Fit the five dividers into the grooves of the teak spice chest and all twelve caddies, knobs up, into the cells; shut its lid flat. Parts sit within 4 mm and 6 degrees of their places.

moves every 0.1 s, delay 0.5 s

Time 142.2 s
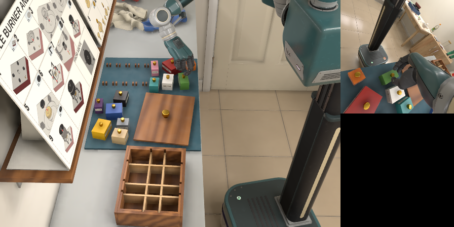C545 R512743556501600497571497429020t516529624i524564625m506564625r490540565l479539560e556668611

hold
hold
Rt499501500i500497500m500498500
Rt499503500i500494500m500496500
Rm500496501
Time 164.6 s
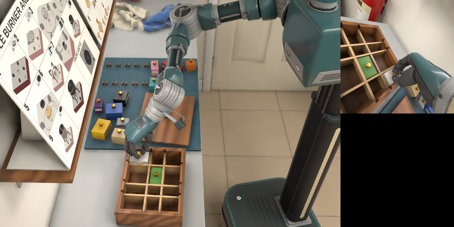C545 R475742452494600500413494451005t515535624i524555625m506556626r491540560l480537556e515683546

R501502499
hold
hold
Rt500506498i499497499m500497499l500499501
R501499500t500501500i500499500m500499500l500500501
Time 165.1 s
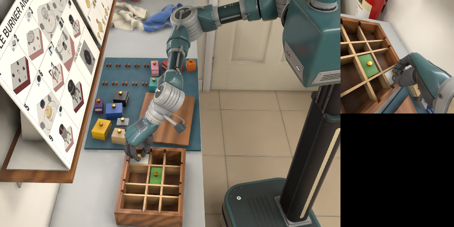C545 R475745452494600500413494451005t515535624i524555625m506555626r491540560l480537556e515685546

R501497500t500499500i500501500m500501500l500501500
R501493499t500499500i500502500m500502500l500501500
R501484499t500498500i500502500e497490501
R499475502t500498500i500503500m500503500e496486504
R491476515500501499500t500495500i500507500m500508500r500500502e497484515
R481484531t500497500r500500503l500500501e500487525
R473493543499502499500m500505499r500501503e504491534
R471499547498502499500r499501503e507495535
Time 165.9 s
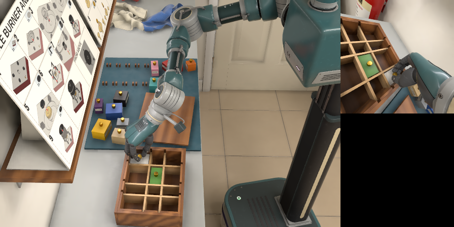C545 R475744452494600500413495451009t516533624i524557626m506557626r491540560l479538557e515683546

R472504545499502499500r500500502l500501501e508498531
R475506540499502499500r500500502e507498525
R482511530r500500502
R488512520l500501501
R495509509
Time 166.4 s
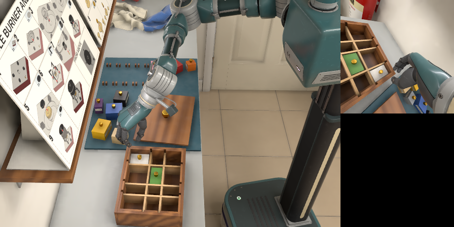C545 R468736462495600499412495452020t515530624i524564626m507565626r491540563l479538558e515678555

hold
hold
hold
hold
hold
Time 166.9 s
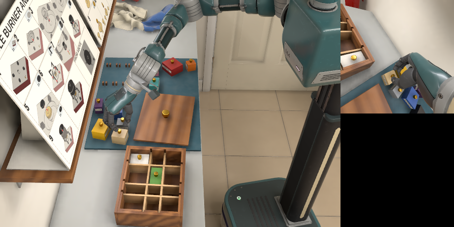C545 R457740481496600497411495454020t515530624i524564626m507565625r490540566l479539559e518678567

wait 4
R502505499t500505500i500494500m500496500
R502511499501500499500
R502514499i500494500m500495500
R501511499500500500500t499504500i500494499m500495500
Rt499504500i500494500m500495500
R501502500t500504500i500494500m500501500
Rt500503499i499499499m500499499
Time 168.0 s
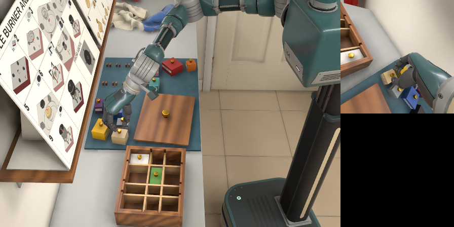C545 R457742481496600498411496455016t516532624i524562626m507563625r490540566l478539559e519679566

Rt501508497i499498498m499496498r500500498l500500499
Rt501512495i498496497m499493497r500500497l501500497
Rt501509497i499496498m500494498
Rm500494498r500500497
Ri499496499r500500497l501501498
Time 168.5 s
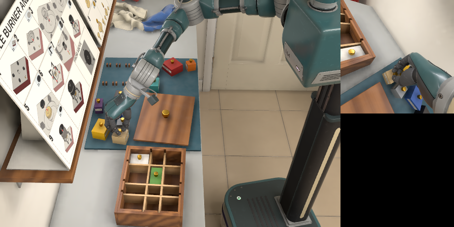C545 R457746481497600498411496455006t515535625i524554626m507559625r490540566l478539559e519681566

Rt501509497l501501498
Rl501499500
hold
hold
Rl501499501
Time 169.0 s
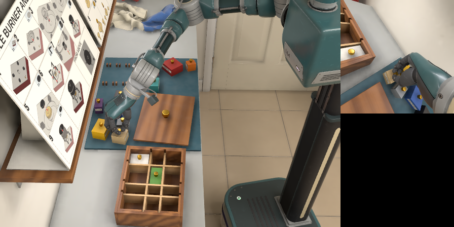C545 R457746481497600498411496455004t515537624i524554625m506558625r490540562l479539556e519681566

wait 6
R502491499
R503480498500499500500
R506468496
R512463492500498500500e497481504
R523466484500497500500
R533473477501497500500
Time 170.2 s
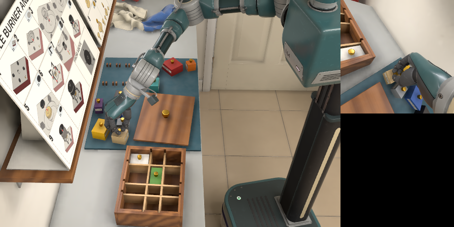C545 R457746481497600498411496455004t515537624i523554625m506558625r490540561l480538556e519681566

R542484472501496500500
R544490470500496500500
R546495469500496499500
R546496469500497500500e494501480
R546496468500497500500
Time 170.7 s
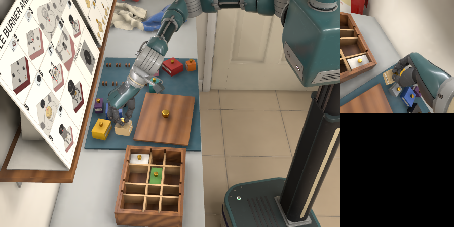C545 R465730476497600498413496451004t515537624i523554625m506558625r490540561l480538556e517674567

R545497470500497500500
R541499473500497500500
R535501477500497500500
R525505483
R516508489
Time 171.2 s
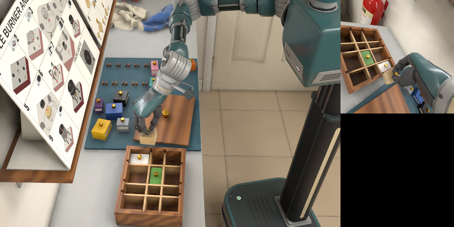C545 R487727461497600498416496446004t515537624i523554625m506558625r490540561l480538556e515674559

R508507495
hold
R502500499
hold
hold
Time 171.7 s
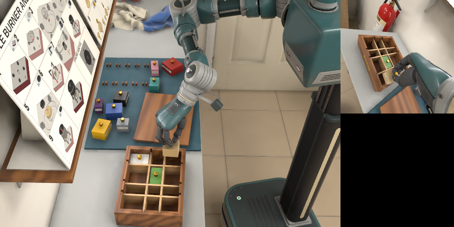C545 R501728451497600498418496443004t515537624i523554625m506558625r490540561l480538556e514677550

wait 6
R501501500500498502500
R502503500499495504500
R503504500499494505500
R503504500
R502504499
R501505499
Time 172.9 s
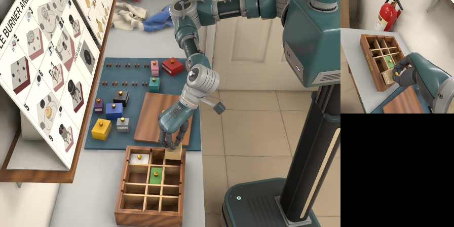C545 R503729450497600497418496443004t515537624i523554625m506558625r490540561l480538556e514679549

R501505499e500500500
R501506499
R501506499
R501506499
R501505500
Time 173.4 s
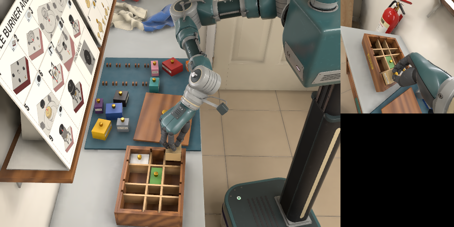C545 R503732450492600496422492438004t515537624i523554625m506558625r490540561l480538556e515680550

R501505500
R501506500
R501506499
R502506499
R502506499
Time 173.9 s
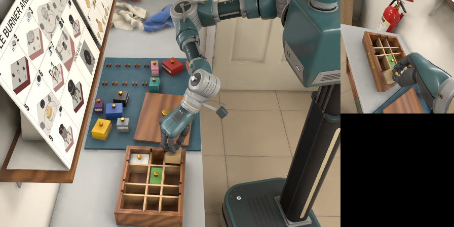C545 R503734450492600496422492438004t515537624i523554625m506558625r490540561l480538556e515681550

R501506499
R501506499
R501505499
R501506500
R501506500
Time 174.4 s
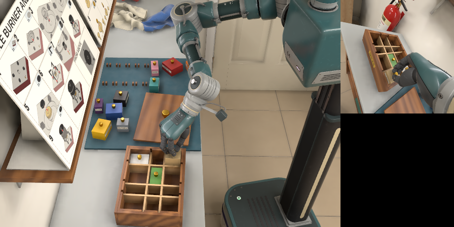C545 R503738450492600496422492438004t515537624i523554625m506558625r490540561l480538556e516683550

R501506500
R501505499
R501506499
R501506499
R501506499e500500499
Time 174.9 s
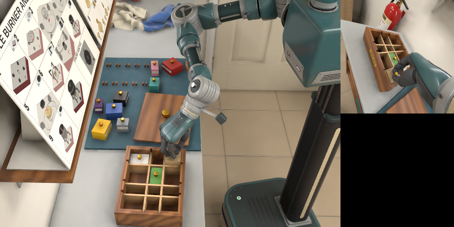C545 R503741450492600496422492438004t515537624i523554625m506558625r490540561l480538556e516685550

R501505499
hold
R502501500
hold
hold
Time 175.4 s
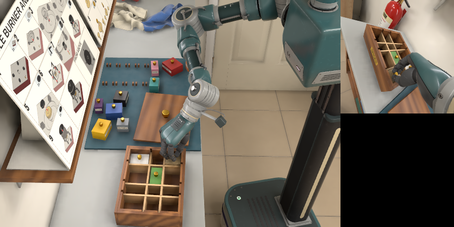C545 R503744450492600496422492438004t515537624i523554625m506558625r490540561l480538556e517687550

Rl500499501
R501499499t500504499i500498499m500497499
R501498499t500499500i500501500m500501500l500501500
R501496499l500501499
R501493499t500499500i500502500m500502500
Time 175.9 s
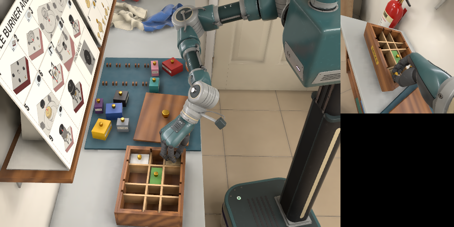C545 R503745450492600496422492438004t515537624i523554625m506558625r490540561l480538556e517687550

R501485499t500498500i500502500m500502500
R500477503500499500500t500497500i500504500m500503500l501500500
R497477518500497500500t500495500i500508500m500504500r500500502l500500502
R494484535500494500500r500500503l500501503e504482541
R491492549501491500500t500497500r500500504e510480554
R491497554501489499500r500500502e516480558
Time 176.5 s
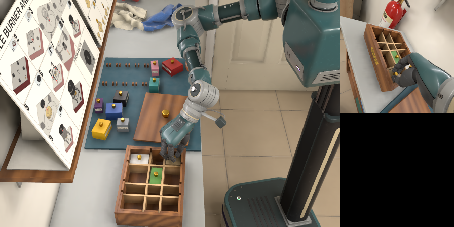C545 R503742450492600496422492438008t515535624i524556625m506561625r490540561l479538556e516685550

R491500555500488499500r500500502l500500501e521479557
R491501554500487499500e525479555
R490501554501486499500e527477550
R490501554501486499500e528476544
R490501555501485499500
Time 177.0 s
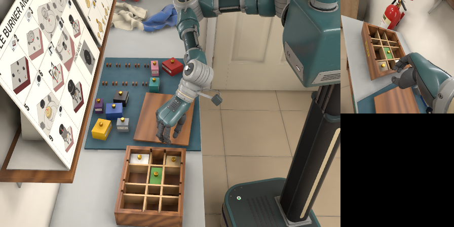C545 R499735468493600496429492430019t515530624i524564625m506564625r490540564l479539559e520676570

R490502555501485498500
R490501555501485499500
R490501554501486499500
R490501554501486499500
R490500554500485499500
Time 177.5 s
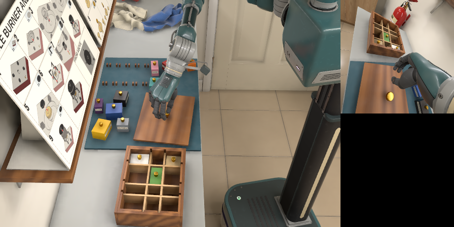C545 R494736496495600495448494415020t515530624i524564625m506564625r490540565l479539560e533665594

R491500554500486499500
R491501553501487500500
R492502549501489500500
R493504544501491500500
R495509533501493500500
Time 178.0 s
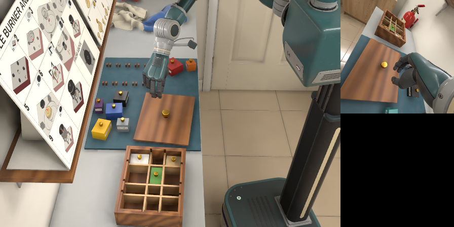C545 R489737521497600496467495406020t515530624i524564625m506564625r490540565l479539560e544661604

R497512521501495500500
R499509509
hold
hold
hold
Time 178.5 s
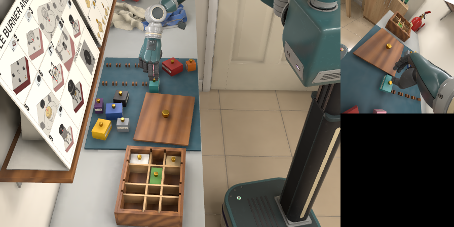C545 R484739548498600496486496401020t515530624i524564625m506564625r490540565l479539560e553664610

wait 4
R501505499t500504500i500496500m500495500e496498498
R501510499500501500500
R501512500t500504500i500496500m500495500
R502511499t500504500i500496500m500494500
Ri500496500m500495500
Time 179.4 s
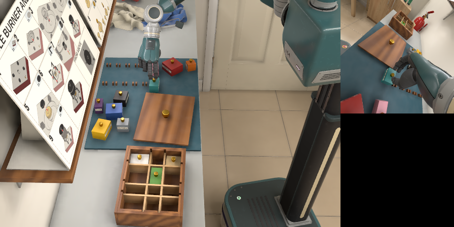C545 R483741550498600497488497401020t515530624i524564625m506564625r490540565l479539560e552664610

R501502499t500503500i500495500m500500499
Rt500499500i500495500m500502499
Ri500497500
Rt500505498i499498499m500495499
Rt501510497i499498498m500493498r500500497l501500498
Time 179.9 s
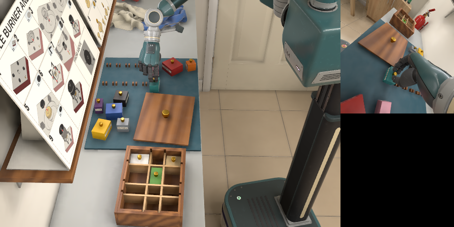C545 R483746550499600497488497401009t515535624i524559625m506558626r490540565l479539560e551665609

Rt501507498m500495499l501500497
Rt501508498i499497499m500496499
Rt500509498m500495498r500500497l501500497
Ri499496499
Rl501499500
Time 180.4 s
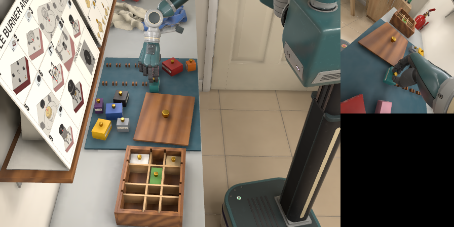C545 R483746550498600497488497401006t515535624i524555625m506557625r490540565l479539559e551665609

Rt500509497m499494498r500500499
hold
Rl501499501
hold
Rl501499501
hold
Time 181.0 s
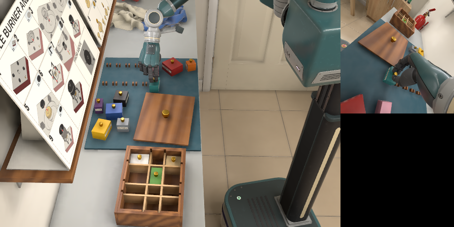C545 R483746550498600497488497401005t515536624i523555625m506556626r491540561l480538556e551665609

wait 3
R501489498
R501478495
R501466486
R503464474
R502471458
R502482446
R502492439e474497482
R503495439e470496477
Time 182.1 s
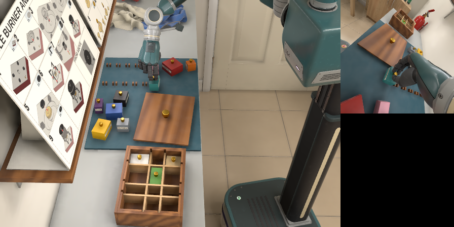C545 R483741549498600497488497401005t515536624i523555625m506556626r491540561l480537557e552663610

R504497439e469495474
R504497439
R503497438
R503496438
R503496438e470496461
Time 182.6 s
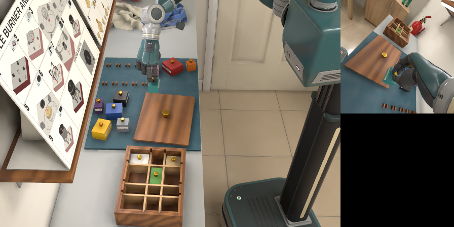C545 R484731529499600497488497401005t515536624i523555625m506556626r491540561l480537557e545661605

R503497439e471494457
R503497439e474493455
R504497439e476497453
R503496439e479498451
R503497439e482498448
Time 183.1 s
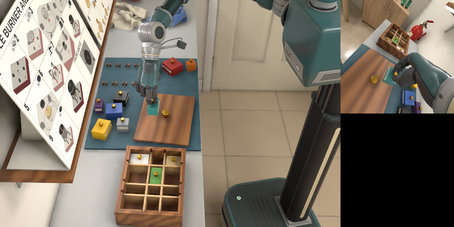C545 R485729495499600497488497401005t515536624i523555625m506556626r491540561l480537557e526659586

R503496439e485499448
R504497439e489501446
R503497439e492504445
R503497439e496504444
R503497439
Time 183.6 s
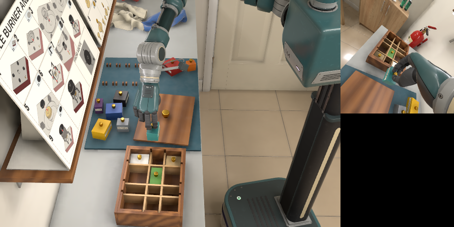C545 R486728465499600497488497401005t515536624i523555625m506556626r491540561l480537557e514657561

R503497439
R503498444e508510447
R503501451e510511451
R502505465e510515465
R502510478e508521478
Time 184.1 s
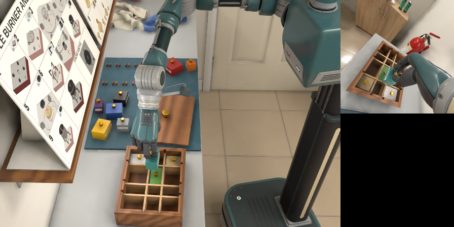C545 R486727434499600497488497401005t515536624i523555625m506556626r491540561l480537557e510658533

R500506491
hold
hold
hold
hold
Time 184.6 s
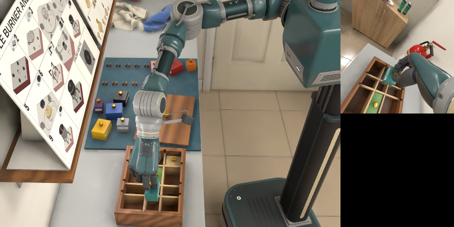C545 R487728410499600497488497401005t515536624i523555625m506556626r491540561l480537557e514664512

hold
hold
hold
hold
R501501500499499501500
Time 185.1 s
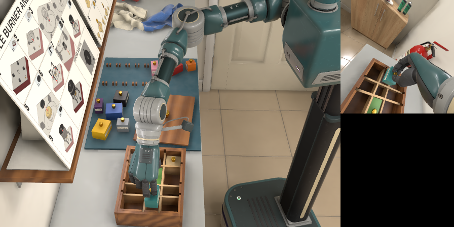C545 R487729409499600496488496401005t515536624i523555625m506556626r491540561l480537557e515665511

R502503500497498503500
R502504500497497504500e500511506
R502503500e501513503
R501503500e502513501
R501504500
R501506500
R501506500
R502506500
R501505500e502508498
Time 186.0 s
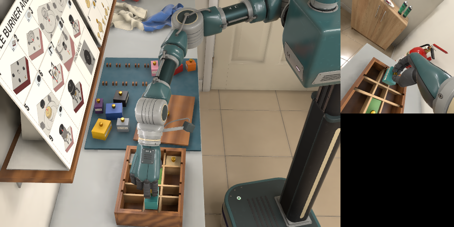C545 R487730409495600493491493401005t515536624i523555625m506556626r491540561l480537557e514668513

R501505500e503511500
R501506500
R501506501
R502505500
R502505500e502508498
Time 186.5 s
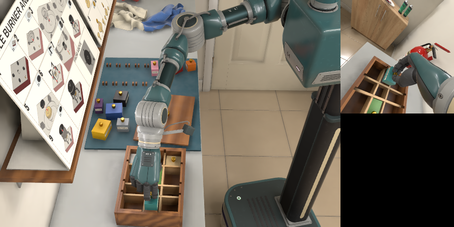C545 R487733409495600493491493401005t515536624i523555625m506556626r491540561l480537557e515671513

R501506500e503510498
R501506501e502510497
R501505500e503508499
R502505500e503509499
R502506500
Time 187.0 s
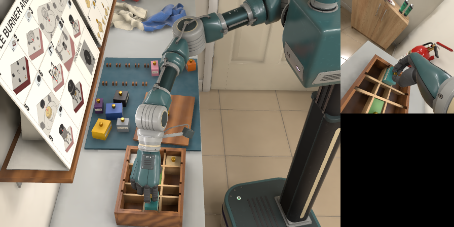C545 R487736409495600493491493401005t515536624i523555625m506556626r491540561l480537557e516676512

R502506500
R501506500
R501506500
R501506500
R501505500
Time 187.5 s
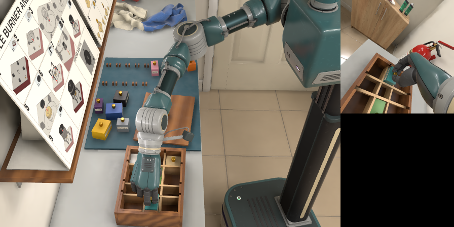C545 R487740409495600493491493401005t515536624i523555625m506556626r491540561l480537557e517680512

R502505500
R502505500
R501505500
R501503500l500499502
Rm500497499
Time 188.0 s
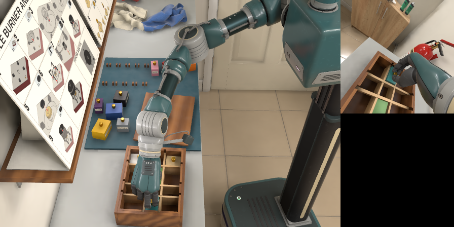C545 R487743409495600493491493401005t515536624i523555625m506556626r491540561l480537557e518682512

hold
Rl501499501
Rt500508498i499497499m500498499
Rt500503499i500499499m500499499l501500500
R501499499t500499500i500501500m500501500l500501500
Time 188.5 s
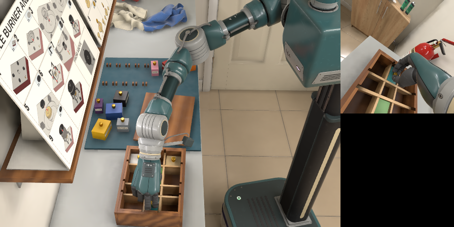C545 R487745409495600493491493401005t515535624i523555625m506555625r491540561l480536557e518683511

R501497499t500499500
R502495499t500499500i500502500m500503500
R502486500t500499499i500503500m500504500
R502476502t500496499i500506500m500506500r500500501
R502474518500498500500t500496500i500507500m500507500r500500502l500501500
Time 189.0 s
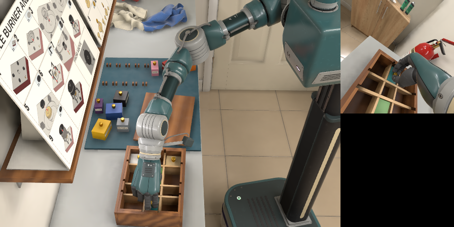C545 R487745409495600493491493401006t515534624i523555625m506555625r491540560l480535559e518683512

R504482538501496500500e487488540
R504490554500495500500r500500502l500501500e488493555
R505496560500494500500i500501501r499500502l500501500e492497558
R506500562500493499500l500501500
R506501562501492499500r500500502l500501500
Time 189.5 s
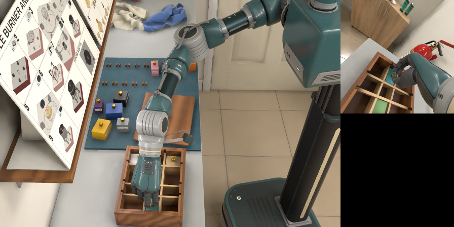C545 R487738409495600493491493401014t515531624i523560625m506560625r491540561l480536559e516679515

R507502561501492499500r500500502l500501500
R506502561501492499500r500500502l500501500e509501553
R506502561501491499500
R506501561501491499500l500501501
R507501560501491499500
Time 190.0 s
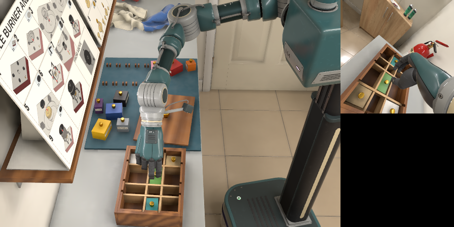C545 R489735433495600493500493400021t515529624i523564626m506565625r490540564l479537559e513677538

R506501560501490499500
R505501560501490499500e520497540
R506502561501490499500e522495539
R506501561501490499500e523494537
R506501561501490499500
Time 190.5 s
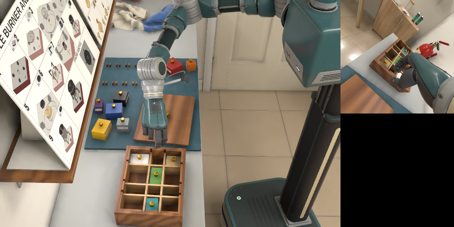C545 R492736467497600493515494401021t515529624i523564626m506565625r490540566l479539559e520678570

R505501560501490499500
R506501560501491499500
R505501559501491500500
R506501560502491500500e522490523
R506500560502491499500e522489521
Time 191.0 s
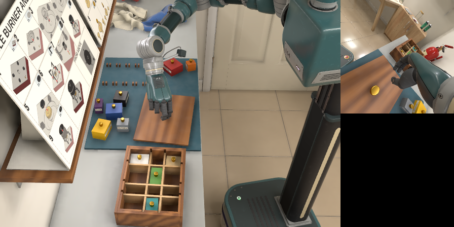C545 R494736497498600494531495405021t515529624i523564626m506565625r490540566l479539560e531676590

R506500560501491499500e520490518
R506501559501491499500
R505501559501492500500
R505500559501493500500
R506500560501493500500
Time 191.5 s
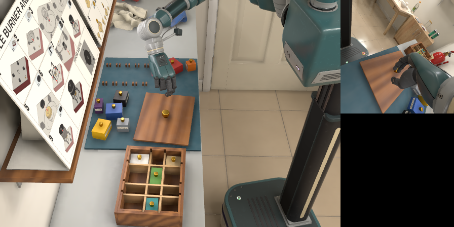C545 R496737525499600495545496411021t515529624i523564626m506565625r490540566l479539560e542674601

R506501557501493499500
R506503552501494499500
R504507540501496500500
R503511527501497500500
R502510513
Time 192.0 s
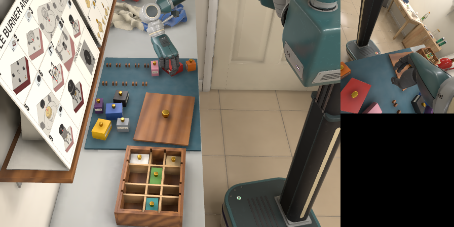C545 R499737555500600496557497418021t515529624i523564626m506565625r490540566l479539560e552669609

R502505504
hold
hold
hold
hold
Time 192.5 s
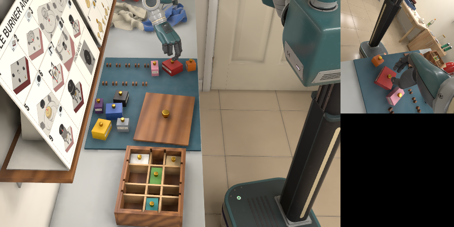C545 R501740579501600496564497423021t515529624i523564626m506565625r490540566l479539560e557668612

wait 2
R501505499501500500500t500505500i500494500m500495500
R500510499
R500513499i500493500m500495500
R500511499t499504500i500493500m500495500e495501497
R502507499t499504500i500493500m500495500
Rt500504500i500499499m501500500
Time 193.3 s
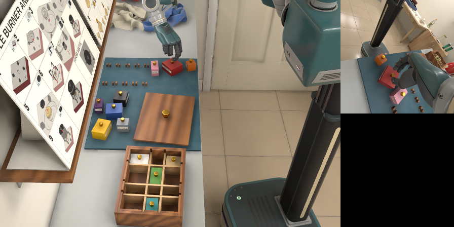C545 R501742580501600497564497424020t515529624i523564626m506565625r490540566l479539560e557669612

Rt500503499i499496498m500499499
Rt501508497i499495498m500496498r500500499l500500498
Rt502513495i499492497m499492496r500500497l501500497
Rt502514495
R501499499r500500497l501501497
